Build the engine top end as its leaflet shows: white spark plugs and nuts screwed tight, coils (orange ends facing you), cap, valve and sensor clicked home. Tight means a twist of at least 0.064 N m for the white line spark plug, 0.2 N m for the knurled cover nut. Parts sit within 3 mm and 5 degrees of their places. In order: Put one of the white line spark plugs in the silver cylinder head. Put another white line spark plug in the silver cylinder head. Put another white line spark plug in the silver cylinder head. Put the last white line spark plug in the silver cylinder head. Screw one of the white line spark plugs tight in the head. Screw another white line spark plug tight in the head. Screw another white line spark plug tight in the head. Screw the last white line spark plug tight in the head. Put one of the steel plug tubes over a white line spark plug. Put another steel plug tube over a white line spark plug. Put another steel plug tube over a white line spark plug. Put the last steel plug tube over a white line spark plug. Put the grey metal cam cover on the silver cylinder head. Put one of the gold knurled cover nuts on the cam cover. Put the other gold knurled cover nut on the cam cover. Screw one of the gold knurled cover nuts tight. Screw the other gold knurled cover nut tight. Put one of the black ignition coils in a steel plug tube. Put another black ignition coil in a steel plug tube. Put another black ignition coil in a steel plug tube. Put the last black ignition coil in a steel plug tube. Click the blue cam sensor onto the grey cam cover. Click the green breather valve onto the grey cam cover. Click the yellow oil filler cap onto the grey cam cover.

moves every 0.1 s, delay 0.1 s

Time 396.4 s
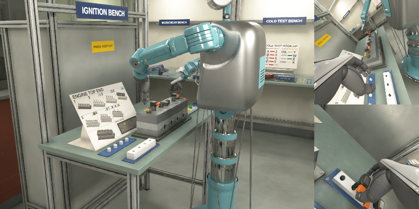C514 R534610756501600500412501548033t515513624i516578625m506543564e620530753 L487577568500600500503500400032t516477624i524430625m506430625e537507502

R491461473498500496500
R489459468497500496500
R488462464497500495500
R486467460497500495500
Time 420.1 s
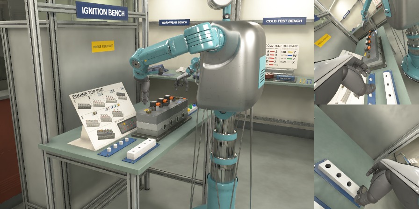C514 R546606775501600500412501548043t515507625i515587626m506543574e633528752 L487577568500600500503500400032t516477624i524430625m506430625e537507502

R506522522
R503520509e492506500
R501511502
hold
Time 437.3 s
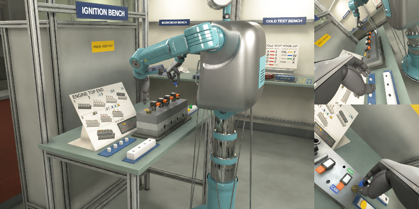C514 R528581704525596486416529546009t516529624i516560625m507545563e592532749 L487576568500600500503500400032t516477624i524430625m506430625e537507502

R500514458498500497500
R506518471
R506520485499499499500
R503522494t502510497i501491497
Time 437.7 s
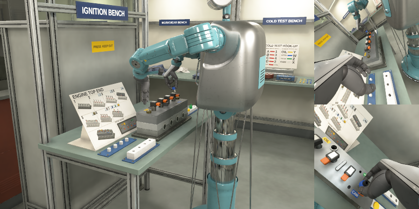C514 R526586687529594484417533545009t516529624i516560625m507545563e579538741 L487577568500600500503500400032t516477624i524430625m506430625e537507502

R501520499t501506499i500494499
R500513500t501505499i500495499m500500501
Rm500500502
hold
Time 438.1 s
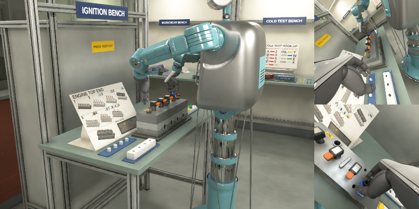C514 R527594686530594484417534544010t516529624i515561626m507545563e580542740 L487577568500600500503500400032t516477624i524430625m506430625e537507502

Rm500500502
R501501500
R502507497499501500500
R503514494
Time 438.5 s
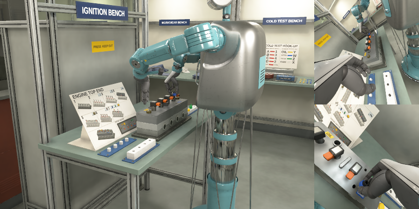C514 R527594685530594483417534545010t516528624i515561626m507544565e580542740 L487577568500600500503500400032t516477624i524430625m506430625e537507502

R503516495
R502514497
R500510499
R499506500499500501500
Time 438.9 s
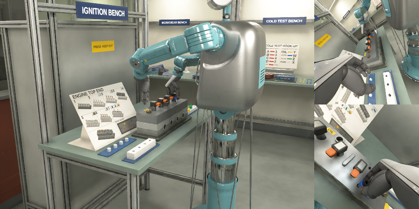C514 R528600684530594483418535545010t516528624i515561626m507544566e581545738 L487577568500600500503500400032t516477624i524430625m506430625e537507502

R498503501
R498501502500500501500
R500500501503500504500
R503500498505500509500
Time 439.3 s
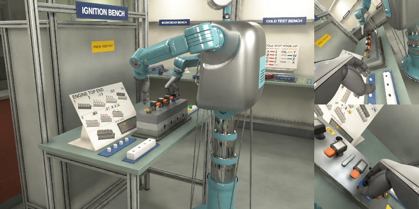C514 R527602684528594482417533545010t516528624i515561626m507544566e581546738 L487577568500600500503500400032t516477624i524430625m506430625e537507502

R505501497507500512500e504503501
R505501497507501513500t500506499i501494498
R505500497506500513500
R505500497506500511500t499506499
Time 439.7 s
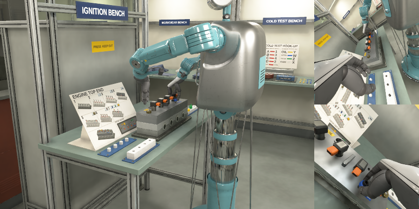C514 R529602683511599492413514548010t516528624i516561626m507544566e583547738 L487577568500600500503500400032t516477624i524430625m506430625e537507502

R503500498504500507500
hold
Rt500505499
hold
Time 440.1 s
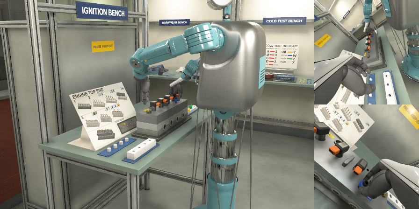C514 R529602683503600496412504548010t515528624i516561625m507544566e584549738 L487577568500600500503500400032t516477624i524430625m506430625e537507502

R500501500
R501505500501500502500t501506499
R502509499502500504500
R501509499
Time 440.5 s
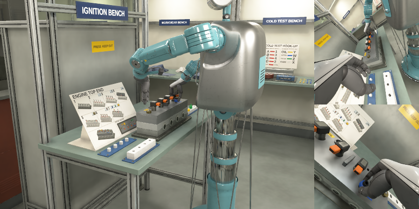C514 R529603683501600497412502548010t515528624i516561625m507544566e585550737 L487577568500600500503500400032t516477624i524430625m506430625e537507502

R500507500
hold
R501503500t501507498
Rt501509498i501493499m500500499
Ri501492498m500500498
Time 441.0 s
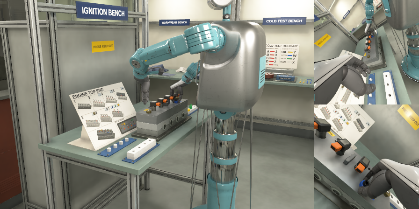C514 R530605682499600498412500548009t516528624i516560626m507544565e586552737 L487577568500600500503500400032t516477624i524430625m506430625e537507502

Rt501511497i502490497
R500500500t501512496i502489496
R500498500m500501499
R500498500t501512497
R500498500t500508498i500493498
Rt501510498i501492498
Rt501511497i501490497
Rt500509498i501492498
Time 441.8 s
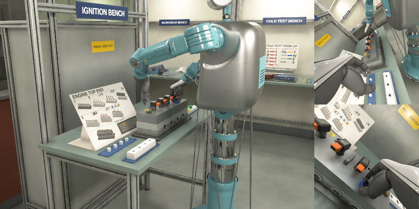C514 R530605682499600498412500548010t516528624i515561626m507545563e586552737 L487577568500600500503500400032t516477624i524430625m506430625e537507502

Rt500503499i500497499
Rt500499500i500501500
Rt500498500i500501500
Rt500498500i500502500
Rt500498500i500502500
Rt500495500i500507500m500500502
Rt500495500i500508500m500501504
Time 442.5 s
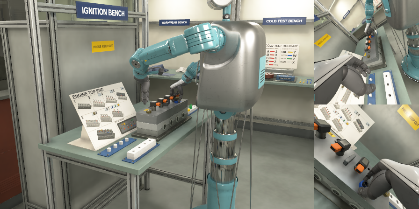C514 R530604683499600498412500548014t516526624i515563626m507545563e586551737 L487577568500600500503500400032t516477624i524430625m506430625e537507502

Rt500497500m500499505
Rm500498508
hold
Rt500501500m499499505
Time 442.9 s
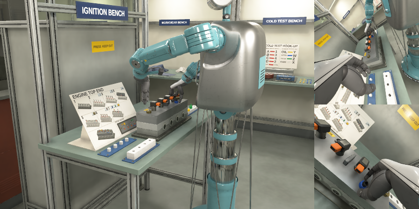C514 R530604683499600498412500548021t515522624i515571626m507544569e586551737 L487577568500600500503500400032t516477624i524430625m506430625e537507502

R500498500
R500488500
R500477500m500500501e493489503
R499470501
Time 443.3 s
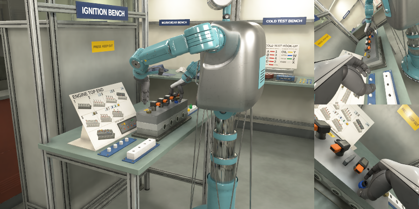C514 R530602683499600498412500548020t516522624i516571626m506543574e585551737 L487577568500600500503500400032t516477624i524430625m506430625e537507502

R497470504
R492476518
R489484533
R500492545
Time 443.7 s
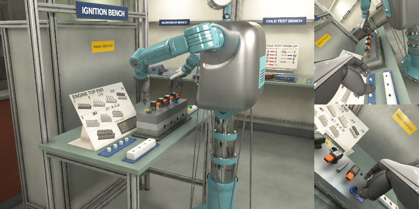C514 R528591686499600498412500548020t516523624i516571626m506543574e584545740 L487577568500600500503500400032t516477624i524430625m506430625e537507502

R514497550501500500500e547477527
R523500552e555475524
R524500551e558474519
R523500551
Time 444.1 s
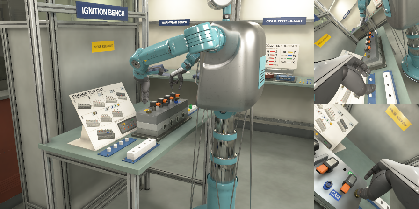C514 R532588706499600499412500548020t516523624i516571626m506543574e602535751 L487577568500600500503500400032t516477624i524430625m506430625e537507502

R523500552
R524503552
R525507550
R526516546
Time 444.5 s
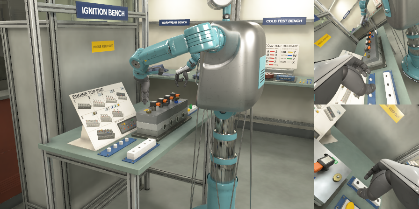C514 R542589728499600499412500548020t516523624i516571626m506543574e626524754 L487577568500600500503500400032t516477624i524430625m506430625e537507502

R526526541
R526536532501500499500
R525543524
R521545519
